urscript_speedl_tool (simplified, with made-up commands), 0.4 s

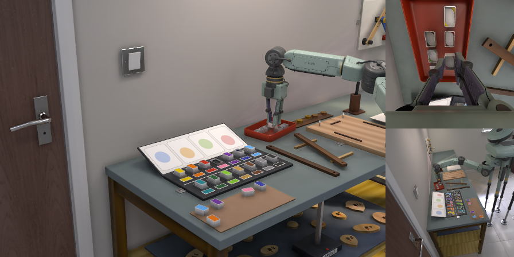R 305 630 1824, 0 100 0, 75 -1 -66, 21. Base. Camera 685, 0 34 94, 100 1 0

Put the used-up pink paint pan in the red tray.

speedl(in_tool([0.000, -0.001, 0.058, 0.00, 0.00, 0.00]), a=5)
rq_move(232)
set_base([0.000, 0.000, 0.000])
